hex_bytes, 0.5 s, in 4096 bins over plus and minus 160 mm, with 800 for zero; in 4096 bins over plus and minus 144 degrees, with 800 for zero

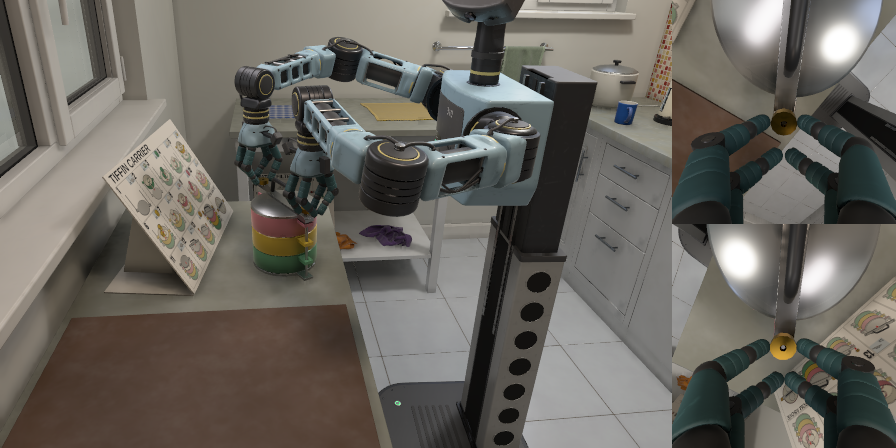R -174 459 1189, 0 100 0, -75 0 -66, 25, tips 18 -21 130, 19 20 131, -19 8 127, -19 -8 127. L -39 458 1006, 0 100 0, 75 0 66, 25, tips 19 20 130, 19 -21 130, -19 -9 127, -19 9 127. Base. Camera 636, 1 44 90, 100 -2 0

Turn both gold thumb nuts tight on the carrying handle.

81D866804802803683FDD8008837D780071E7A38007867CD80087B7CD8158628007FF7FE681D108007F280E8008467F58007CC820800834820800800800
